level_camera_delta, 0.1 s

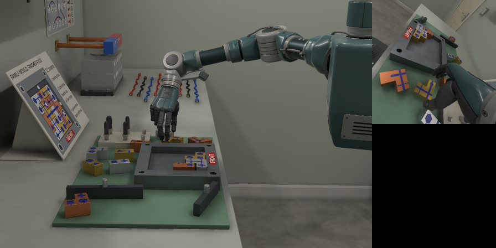R -44 467 1472, 1 100 -1, -29 0 -96, 72, tips 15 3 124, 24 90 126, 6 90 126, -10 40 66, -21 39 60. Base. Camera 1382, 1 29 96, 100 -2 0

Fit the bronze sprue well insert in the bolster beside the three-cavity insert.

R498517501500500501493t500504500i500496500m500495500r500500500l500500500 B500500500
